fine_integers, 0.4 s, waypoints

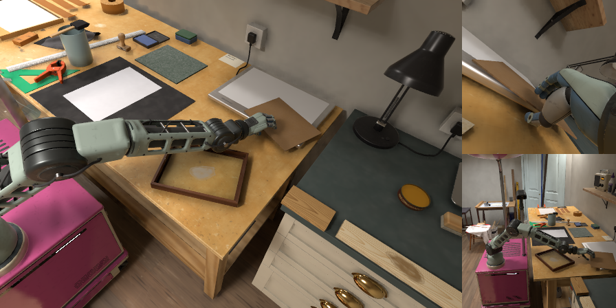R 730 741 932, 22 63 -74, 25 70 67, 37, tips 12 15 104, 17 64 105, 3 64 105, -10 64 102, -24 66 92. Camera 1025 67 1586, -35 57 -75, 79 61 9
72994,74067,93235,4769,27821,10717,3683,1246,1461,10406,1742,6417,10481,334,6390,10507,-1045,6429,10169,-2356,6599,9203

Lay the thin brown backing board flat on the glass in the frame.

73786,75888,93090,4527,27918,10792,2786,1248,1799,10407,1742,6117,10481,334,6054,10508,-1045,6129,10169,-2356,6299,9203
